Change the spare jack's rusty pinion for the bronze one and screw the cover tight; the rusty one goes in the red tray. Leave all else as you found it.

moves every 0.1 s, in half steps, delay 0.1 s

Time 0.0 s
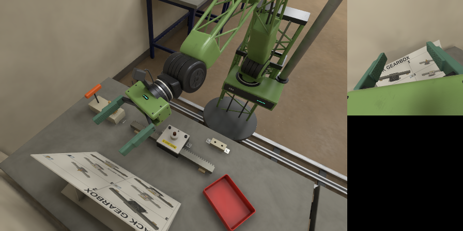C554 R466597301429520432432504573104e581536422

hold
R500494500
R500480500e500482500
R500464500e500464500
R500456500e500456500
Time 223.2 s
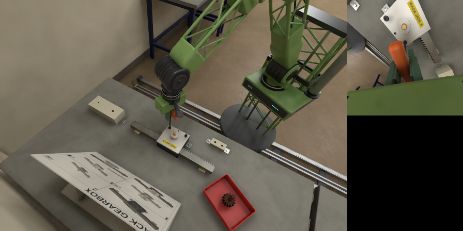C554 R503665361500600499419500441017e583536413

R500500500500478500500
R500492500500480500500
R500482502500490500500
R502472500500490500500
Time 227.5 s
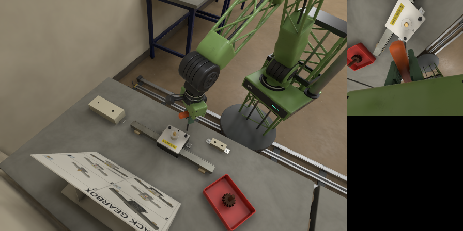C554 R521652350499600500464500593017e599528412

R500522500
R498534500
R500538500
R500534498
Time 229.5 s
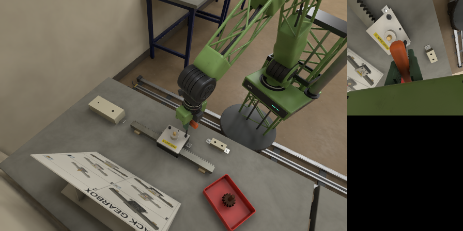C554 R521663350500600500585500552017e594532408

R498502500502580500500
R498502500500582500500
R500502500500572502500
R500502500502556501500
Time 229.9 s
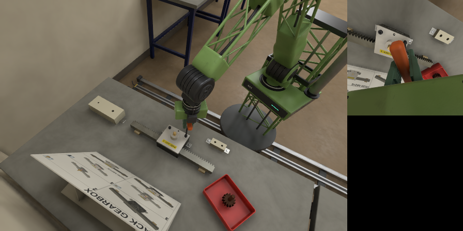C554 R521663350500600500600500494017e594532408

R498496500502532500500
R499488502500506500500
R500484502500472500500
R500490500500440502500
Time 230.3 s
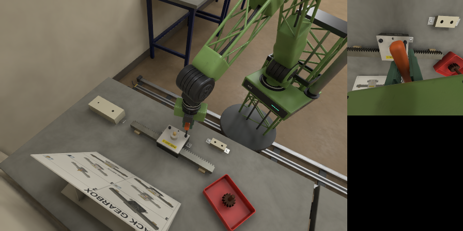C554 R521662350501600500597499476017e594532408

R500498498500422500500
R500500500500418500500
R500498500500418500500
R500500500500418500500
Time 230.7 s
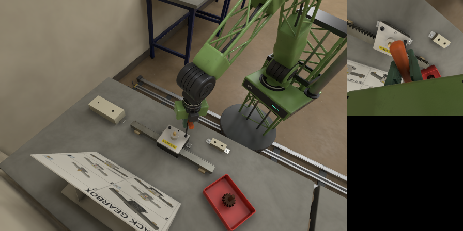C554 R521661350500600501593500536017e595531409

R500500500500420500500
R500500500500420500500
R500500500500420500500
R500500500500422500500
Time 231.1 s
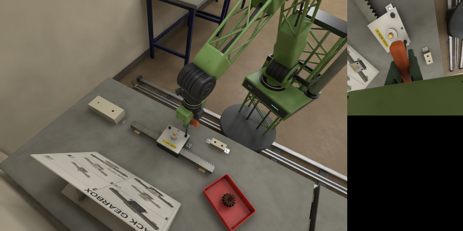C554 R521661350500600501561500579017e595531409

R500498502498422500500
R502498500498422500500
R500500500500422500500
R500500500500422500500
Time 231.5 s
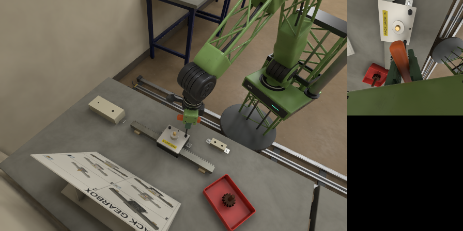C554 R521661350500600500498500600017e595531409

R500502500500440500500
R500508500500472500500
R500514500
R500510502
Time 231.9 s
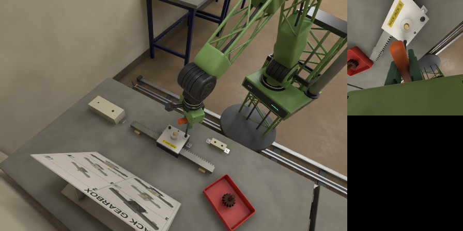C554 R521662350500600500464500593017e595531409

R500506500
R500502500500500502500
hold
hold
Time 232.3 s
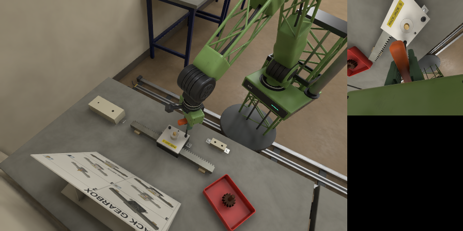C554 R521663350499600500464500593017e595532408

hold
R500502500500534500500
R500502500500568500500
R500502500500580500500
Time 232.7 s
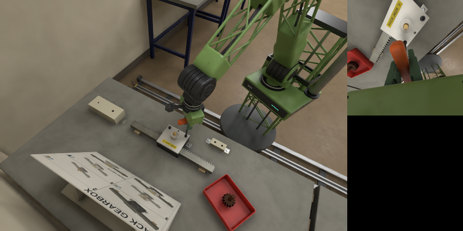C554 R521663350499600500474500597017e595532408

R498502500500580500500
R498502500500580500500
R498502500500580500500
R500502500500580500500
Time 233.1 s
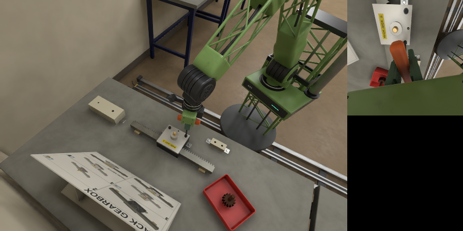C554 R521663350500600500534500594017e595532408

R500502500502580500500
R498502500502580500500
R498502500500580500500
R498502500500580500500
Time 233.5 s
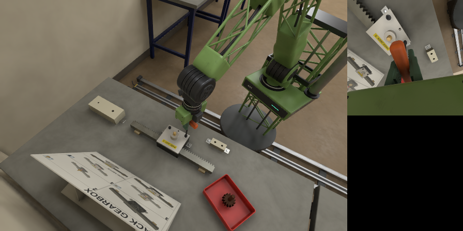C554 R521663350500600500586500551017e594532408

R500502500502580501500
R500502500502580501500
R498502500500580500500
R498502500500580500500
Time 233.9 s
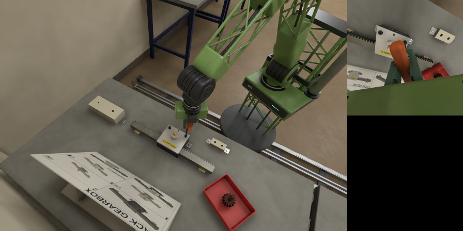C554 R521663350500600500600500492017e594532408

R498502500500580500500
R500502500500578500500
R498502500500578500500
R500502500502580500500
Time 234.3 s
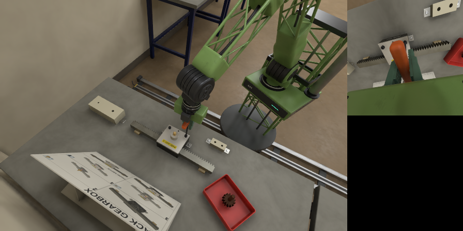C554 R521663350501600500582499442017e594532408

R500502500500580500500
R500502502500580500500
R500502502500580500500
R500502500502580500500
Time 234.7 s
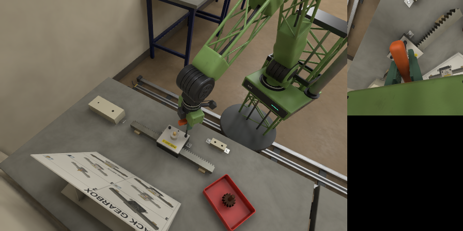C554 R521663350501600499526499403017e594532408

R500502500502580500500
R500502500500580500500
R500502502500580500500
R500502500500580500500
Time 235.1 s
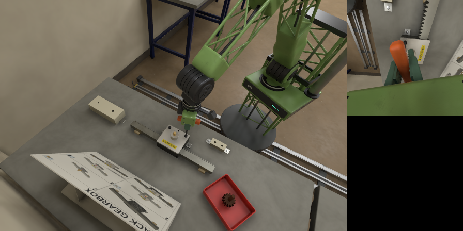C554 R521663350500600499466499406017e594532408

R500502500500580500500
R500502500500578500500
R500502500500578500500
R500502500500580500500
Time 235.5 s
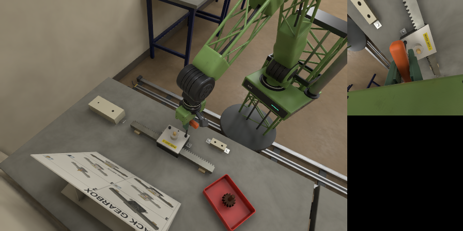C554 R521663350500600499418500443017e594532409

R500502500500580500500
R500502500500580500500
R500502500500576500500
R500502500500562500500
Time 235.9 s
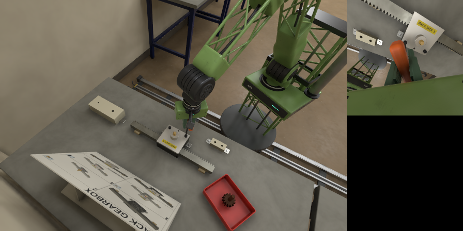C554 R521663350500600499400500500017e594532409

R500500500500542500500
R500492500500516500500
R500484500500488500500
R500486500500454500500
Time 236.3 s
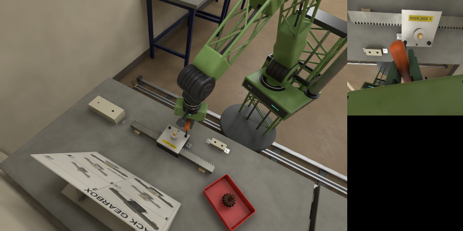C554 R521663350500600499403500525017e595532409

R500496500500430500500
R498500500500422500500
R500498500500422500500
R500500500500422500500
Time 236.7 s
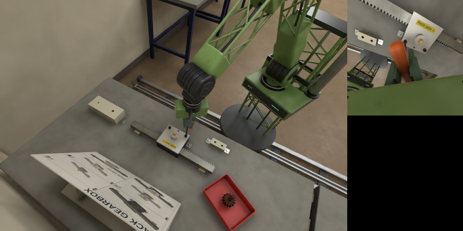C554 R521661350500600499404500472017e595531409

R500500500500420500500
R500500500500420500500
R500500500500422500500
R498500499500422500500
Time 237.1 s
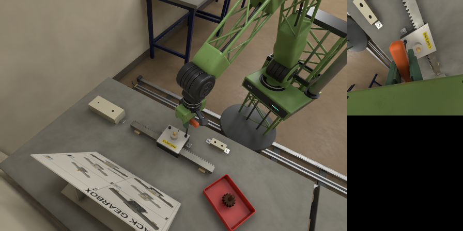C554 R521661350501600500437500422017e595531409

R498498500498422500500
R500500500500422500500
R500500500500420500500
R500500498500418500500
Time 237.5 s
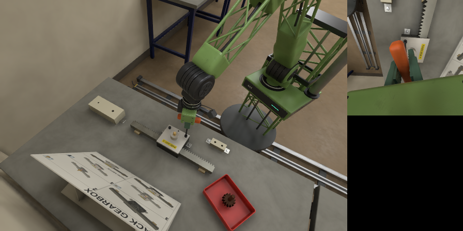C554 R521661350501600500492500400017e595532409

R500500500500418500500
R502500500500418500500
R500500500500418500500
R500498500500418500500
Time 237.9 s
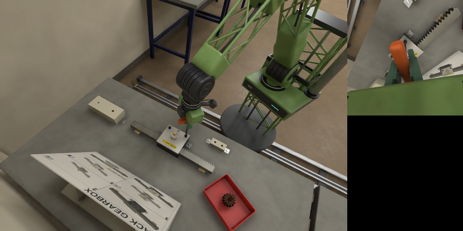C554 R521662350501600500546500411017e595532409

R500500500500420500500
R500500500500420500500
R500500500500418500500
R500500500500418500500
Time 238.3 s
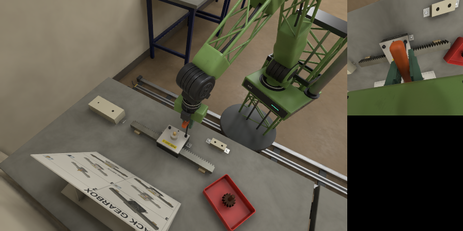C554 R521661350501600501589500454017e595532409

R502500500500418500500
R502500500500418500500
R500500500500418500500
R500500500500418500500
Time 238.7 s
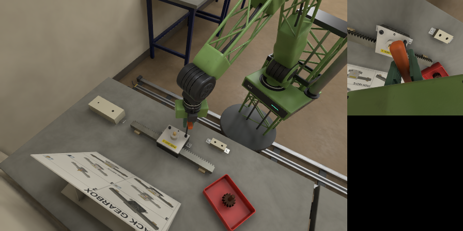C554 R521661350500600501597499524017e595532408

R500500500500418500500
R500498500498420500500
R500498500498422500500
R500500500500422500500
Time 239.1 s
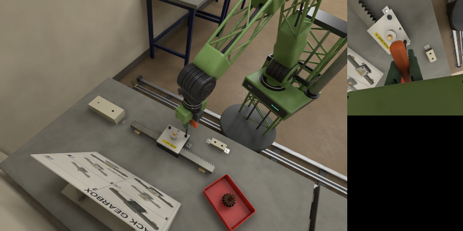C554 R521661350500600500565500576017e595531409

R500500500500422500500
R500500500500422500500
R500498500500420500500
R500500500500420500500
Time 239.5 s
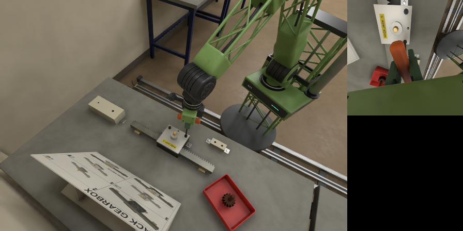C554 R521661350500600500511500599017e595531409

R500500500500422500500
R500504500498446500500
R500510500500478500500
R500510502
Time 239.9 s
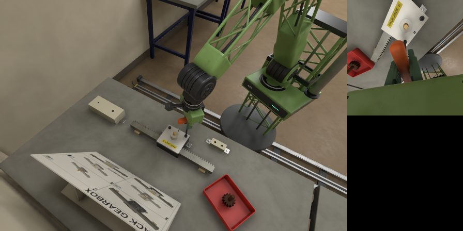C554 R521662350500600500464500593017e595532409

R500510500
R500506500
hold
hold
R500502500500534500500
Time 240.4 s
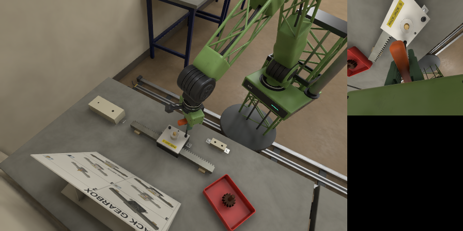C554 R521663350500600500464500593017e594532408

R500502500500568500500
R500502500500580500500
R500502500500580500500
R500502500500580500500
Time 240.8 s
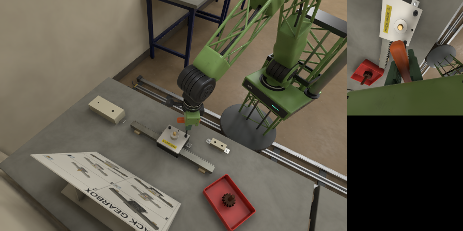C554 R521663350500600500512500599017e594532408

R500502500500580500500
R498502500500580500500
R498502500502580500500
R498502500502580500500
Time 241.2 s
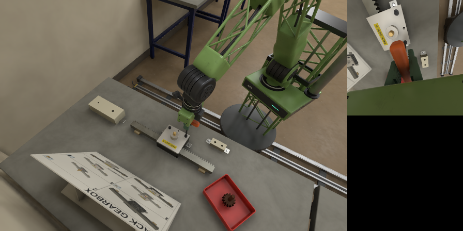C554 R521663350500600500567500574017e594532408

R500502500500580502500
R500502500500580502500
R498502500502578500500
R498502500500578500500
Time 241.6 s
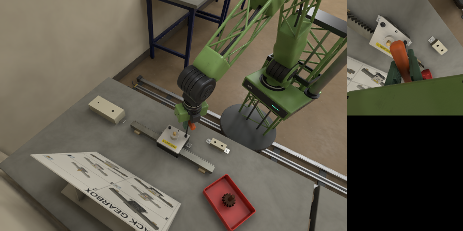C554 R521664350500600501597500522017e594532408

R498502500500580500500
R498502500500580500500
R498502500500580500500
R500502502500580502500
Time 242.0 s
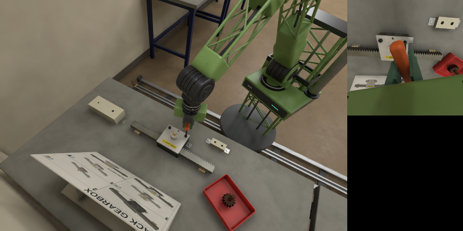C554 R521664350501600500593499463017e594532408

R500502500502580500500
R498502500502580500500
R498502500500580500500
R500502502500580500500
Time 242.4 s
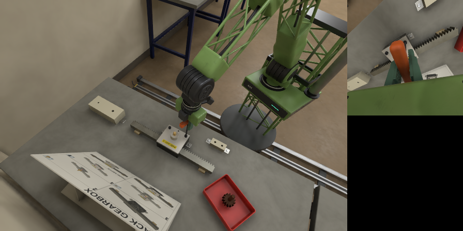C554 R521664350501600500560500420017e594532408

R500502502500580500500
R500502500500580500500
R500502500502580500500
R500502500502578500500
